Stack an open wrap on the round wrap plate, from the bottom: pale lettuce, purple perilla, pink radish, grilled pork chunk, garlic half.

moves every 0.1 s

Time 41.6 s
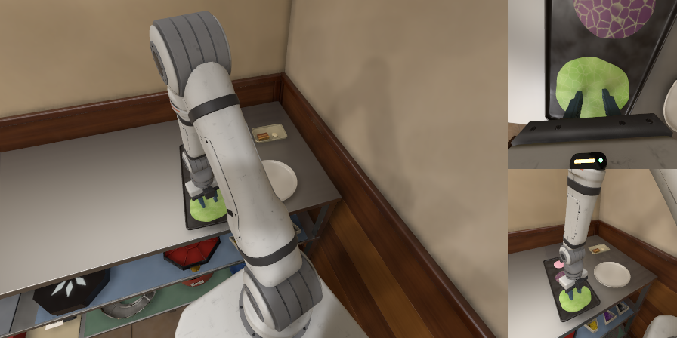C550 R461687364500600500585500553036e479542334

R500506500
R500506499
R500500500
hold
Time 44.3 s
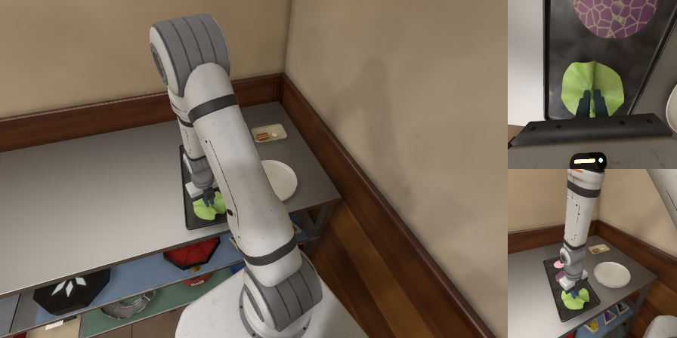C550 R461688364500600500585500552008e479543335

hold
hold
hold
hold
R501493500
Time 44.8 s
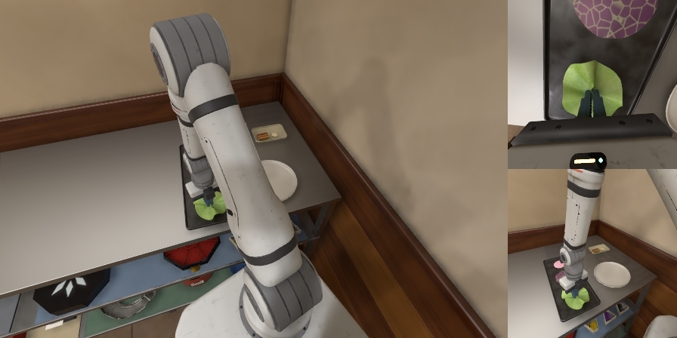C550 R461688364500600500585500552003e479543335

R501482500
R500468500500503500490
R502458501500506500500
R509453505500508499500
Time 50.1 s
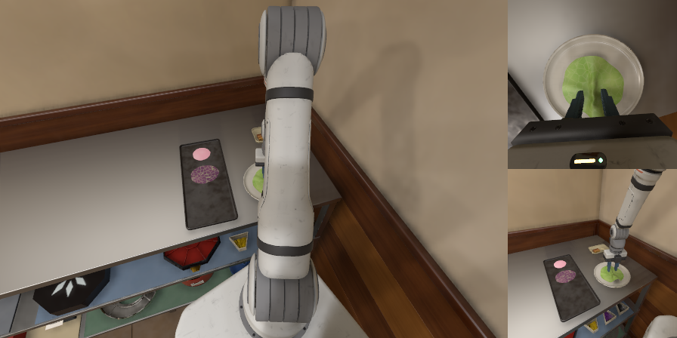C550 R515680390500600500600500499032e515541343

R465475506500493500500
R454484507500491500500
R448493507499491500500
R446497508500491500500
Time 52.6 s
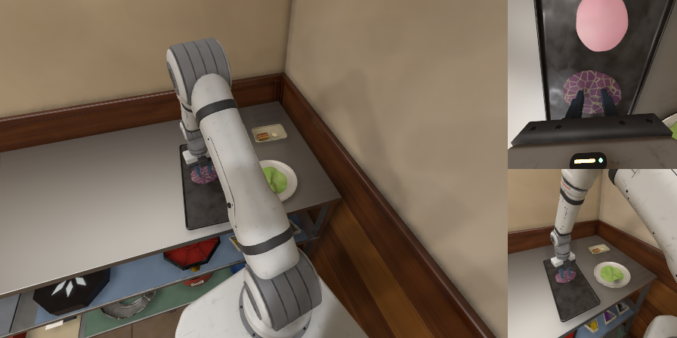C550 R452688399500600501589499545032e478555348

R500505500
R500505500499500500500
hold
hold
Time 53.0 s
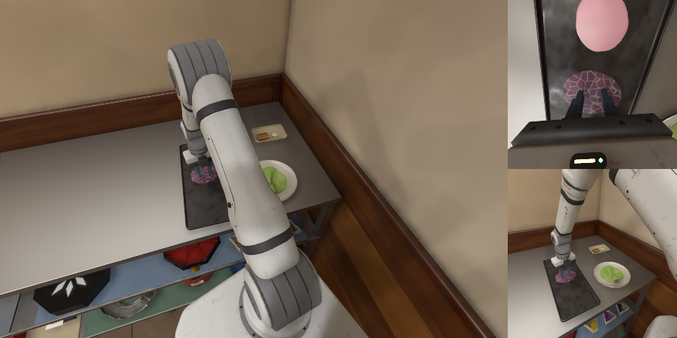C550 R452688399500600500589500545032e478556349

R500505500500500500490
R500504500500500500490
R500504500500500500490
R500503500
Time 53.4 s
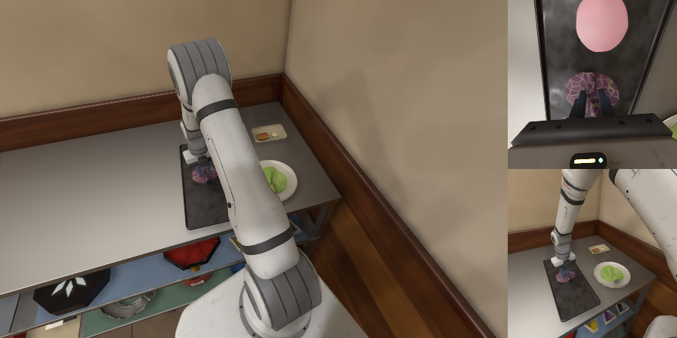C550 R452688399500600500589500545022e478556348

R500503499500500500490
R500503499500500500490
R500503499500500500493
R500503499499500500493
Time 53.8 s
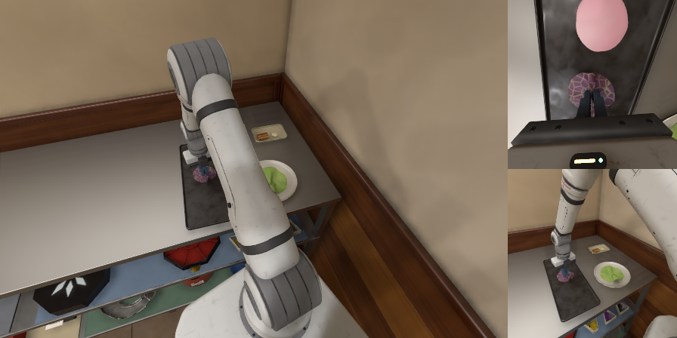C550 R452688399500600501589500545004e478556348

R500503500
hold
hold
R500493499
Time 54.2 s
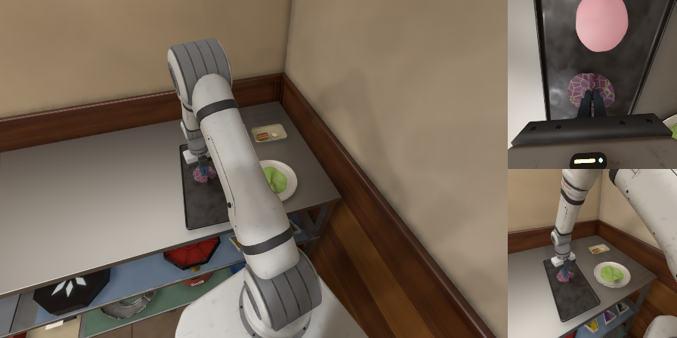C550 R452688399500600500589500545004e478556348

R500482499
R503468500500502500500
R508461499501505500500
R522461497500507500500
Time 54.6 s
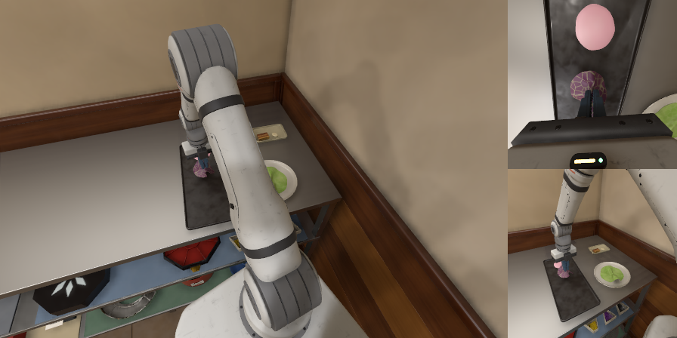C550 R454675398500600501591500541003e481549343

R535467495500508500500
R547480494500509500500
R553492493500509500500
R555499493499509499500
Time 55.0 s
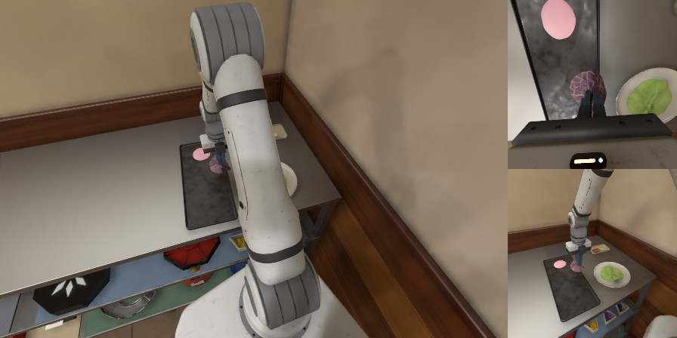C550 R473668396499600500595501530003e492540338

R556500493499509499500
R555501493500509499500
R555501492500509500500
R555501493500509500500
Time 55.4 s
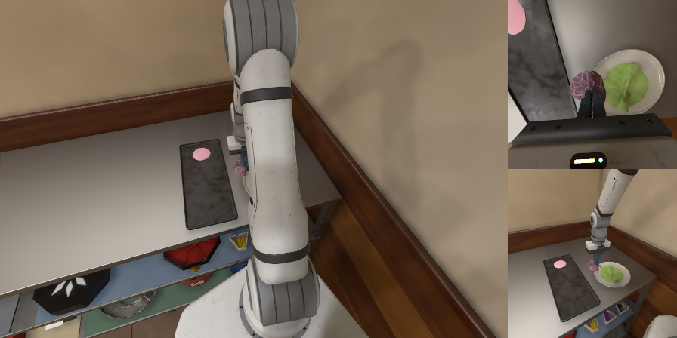C550 R496668393499600500599501517003e504537337

R555502493500509499500
R549506493500509499500
R540509495500509499500
R527513496500508500500
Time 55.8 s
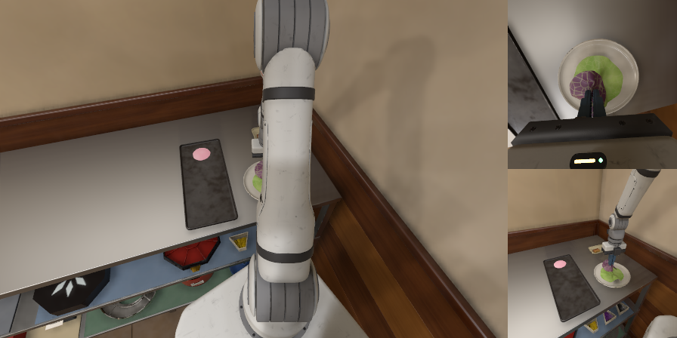C550 R515671391500600500600500504003e514536337

R515515498500507500500
R506513499500505499500
R502508500
hold
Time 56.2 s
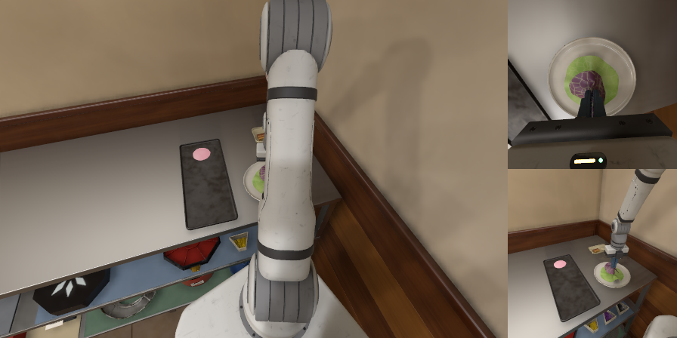C550 R517675390500600500600500499003e516539340

hold
hold
R499507500
R499514500
R500519500
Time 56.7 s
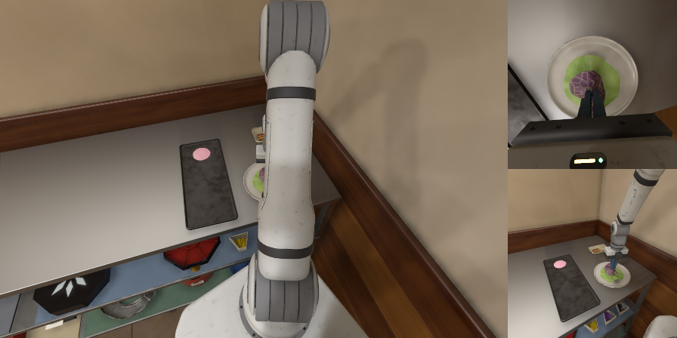C550 R517678390500600500600500499003e516540342

R500520500
R500518499
R500515500
R500510500
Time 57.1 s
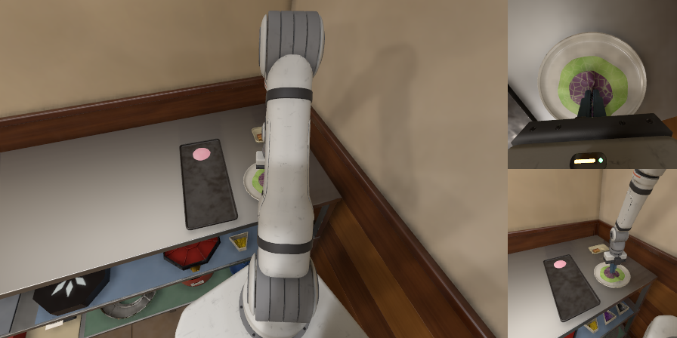C550 R517686390500600500600500499003e516545347

R500506500
hold
R500501500
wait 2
R500500500500500501531
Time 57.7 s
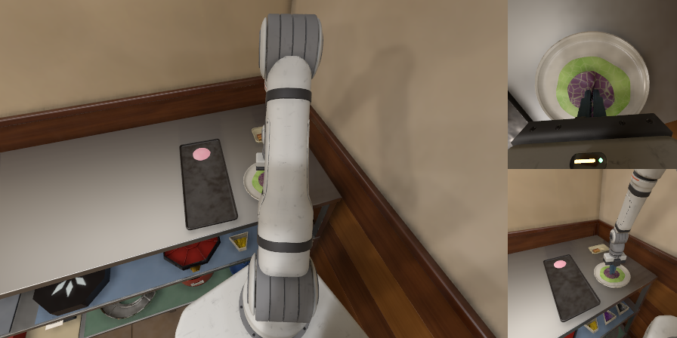C550 R517687390500600500600500499003e516546348

hold
R501500500500501500500
hold
hold
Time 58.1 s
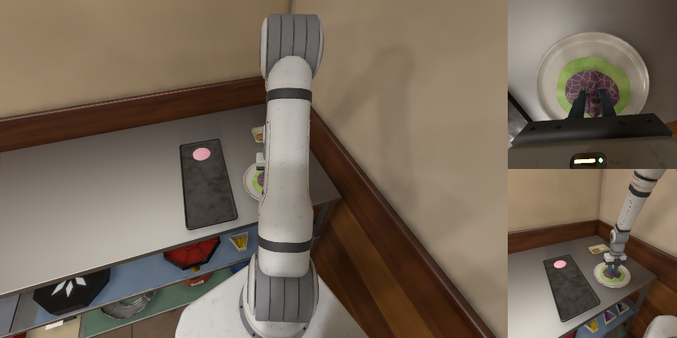C550 R517687390500600500600500498030e516546348

hold
hold
hold
R499489500500500500540
R498479501500499500540
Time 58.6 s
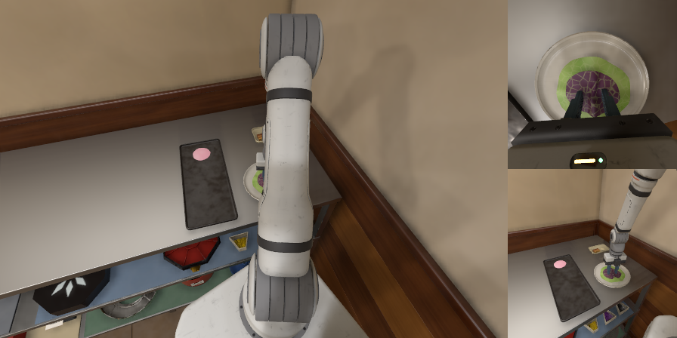C550 R517686390500600500600500498035e516545347

R490469505500498500540
R481468510500496500540
R467474517500494500536
R456484522500493500500
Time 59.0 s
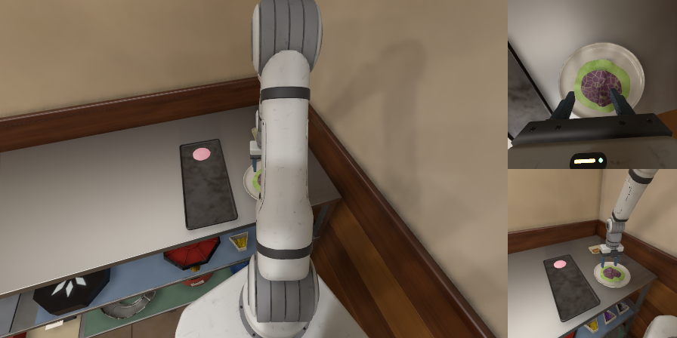C550 R510674394500600500600500503071e512539341

R450492526500493500500
R449498526500492500500
R449500526500492501500
R449500526500492501500
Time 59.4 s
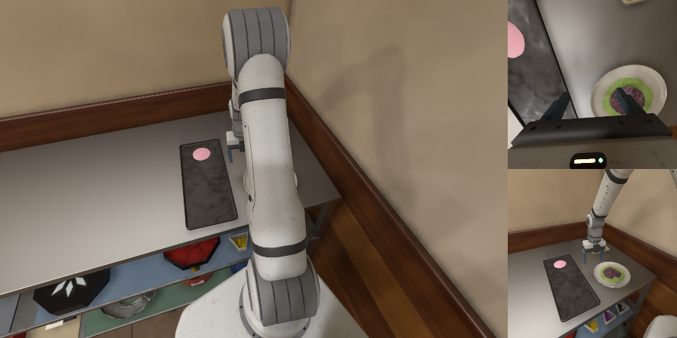C550 R489672404500600500599500514089e501543344

R449500526500493500500
R449500526500493500500
R449500526500493501500
R449501527500492501500
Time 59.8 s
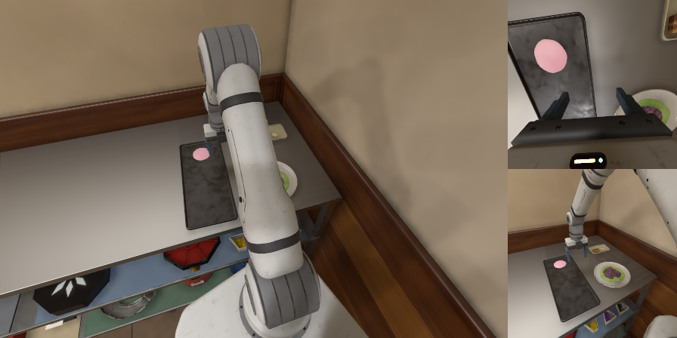C550 R468672415500600500597500524089e490551349

R449503526500492501500
R450507525501492500500
R459515521501493500500
R469522516500493500500
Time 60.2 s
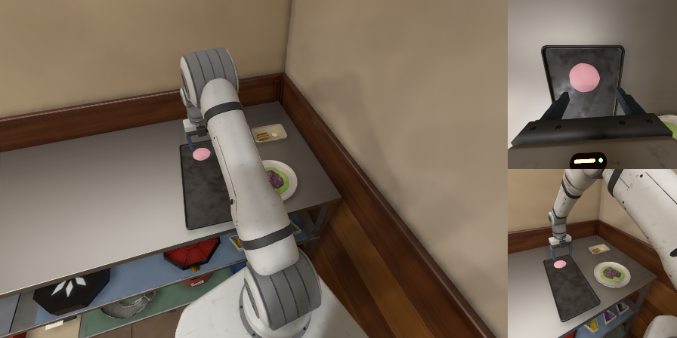C550 R448675425501600500594499535089e479564355

R483524509500494501500
R493521504500494501500
R499514501501496501500
R500508500
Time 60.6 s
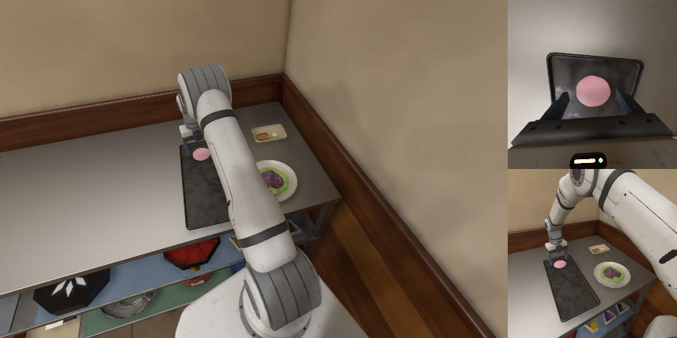C550 R443683427500600500591500542089e476572359

hold
hold
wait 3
R501501499
R502503498
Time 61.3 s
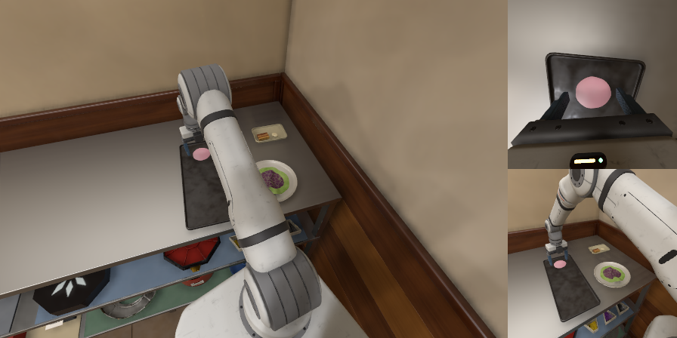C550 R443684427500600500591500542089e476572359

R502504498
R502503498
R501504498
R501504499
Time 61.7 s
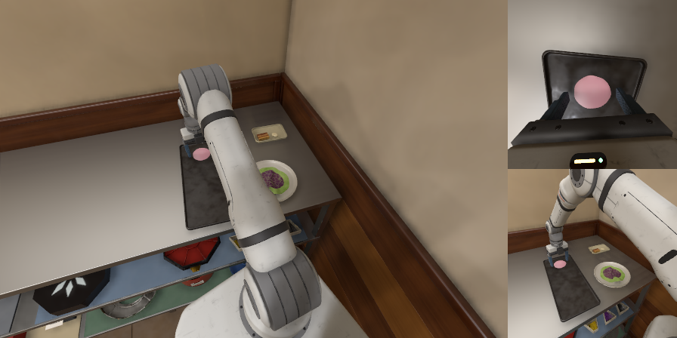C550 R444686427500600500591500542089e476572359

R500505500
R500504500
R500505500
R500505500
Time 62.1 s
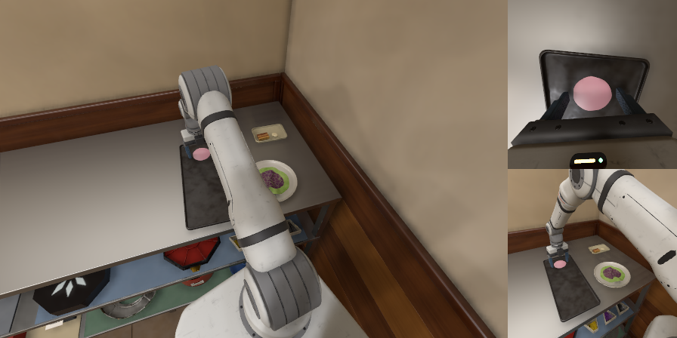C550 R444688427500600500591500542089e476573359

R500505500
R500500500
hold
hold
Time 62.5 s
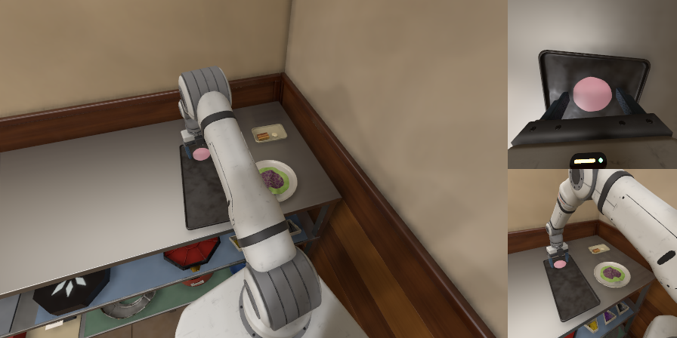C550 R444688427500600500591500542089e476573359

hold
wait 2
R500500500500500500460
R500499500500500500460
R500499500500500500460
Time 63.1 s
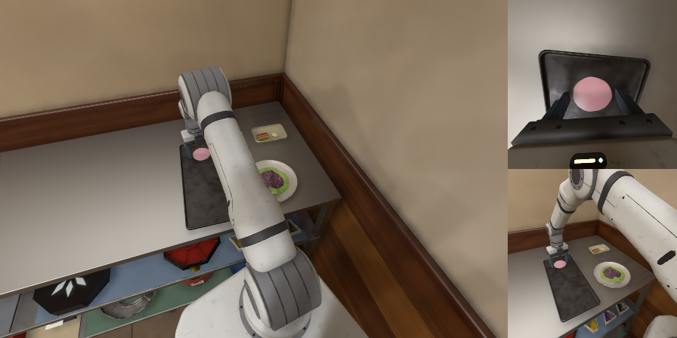C550 R444688427500600500591500542081e476573359

R500500500500500500460
R500500499500500500490
R500500499500500500490
R500499500500500500466
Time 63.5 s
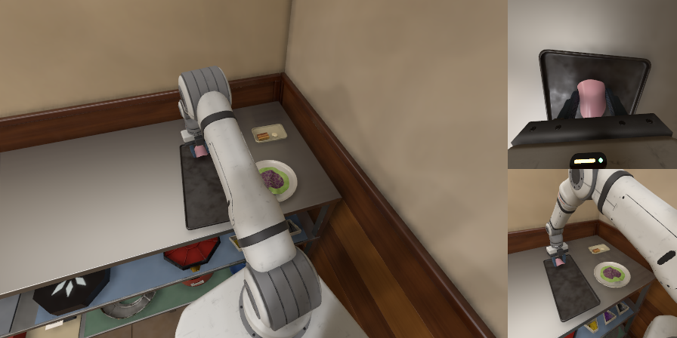C550 R444688426500600500591500542049e476573359

hold
hold
hold
hold
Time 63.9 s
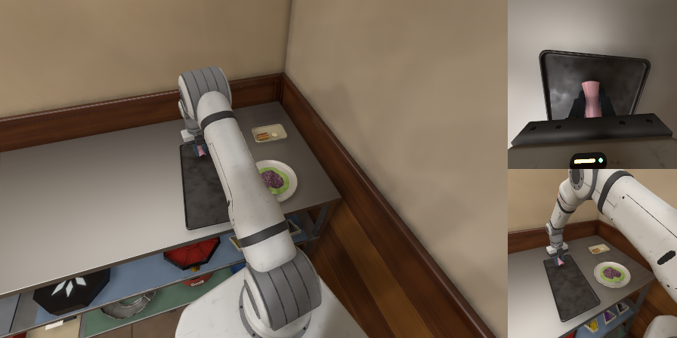C550 R444688427500600500591500542020e476573359

hold
R500490499
R502480499
R508469496500502500500
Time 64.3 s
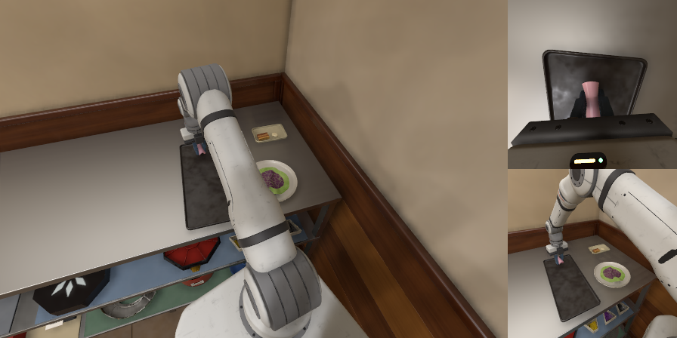C550 R444684426500600500591500542020e477571358

R516466492500504500500
R530471485500506500500
R541481480500507500500
R549492477499507500500
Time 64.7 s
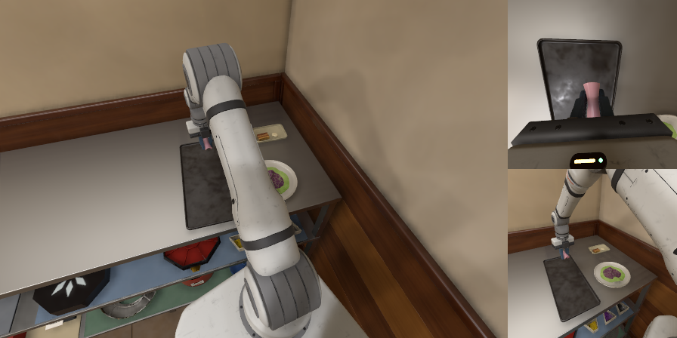C550 R455673421500600501594500535020e483558353

R550498476499507500500
R550500475499508499500
R549500475500508499500
R549500475500507500500
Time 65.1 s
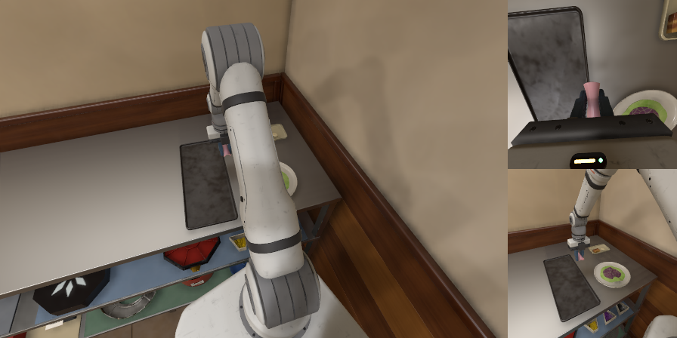C550 R476673411500600500597500525020e494549348

R550500475500507500500
R550500475499507500500
R550500475499507499500
R549501476500508499500
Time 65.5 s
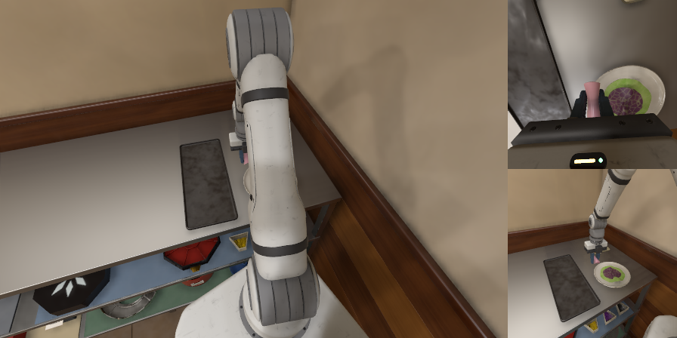C550 R496673401500600500599500515020e505542344

R548502476500508499500
R543506478500507500500
R536510482500507500500
R524514488500507499500
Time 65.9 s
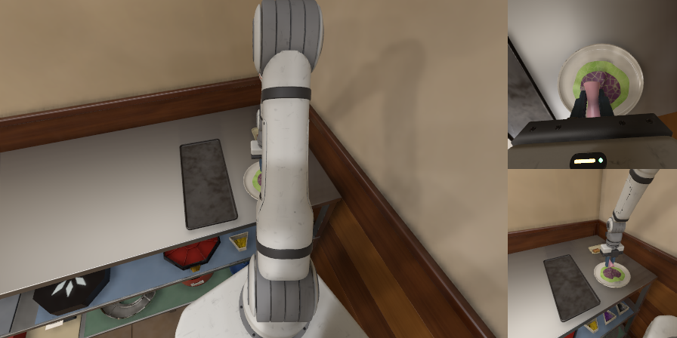C550 R514675393499600500600501505020e514539341

R513515494499505499500
R504513497499503500500
R501508500500502500500
R500503500
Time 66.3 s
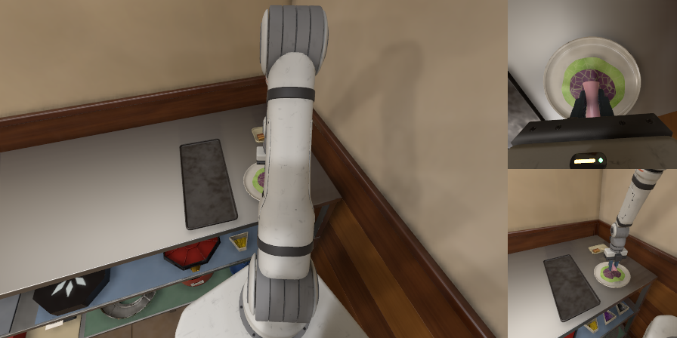C550 R517681391500600500600500499020e516542344

R500501500
hold
hold
R500505500
